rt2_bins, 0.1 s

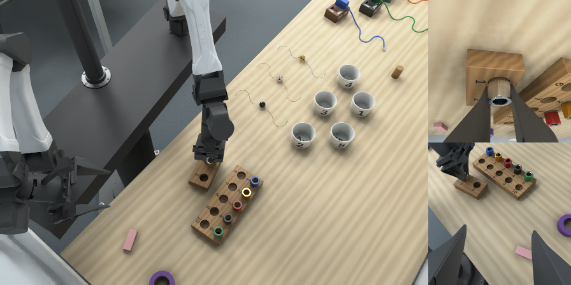R 263 -307 986, 56 51 -65, 57 -81 -15, 75. L 381 -44 800, 20 -46 -86, 92 39 0, 23. Camera 634 -489 1778, -24 44 -86, 87 50 1

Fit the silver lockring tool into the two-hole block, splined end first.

0 128 128 128 128 128 128 0 127 128 133 128 128 128 209
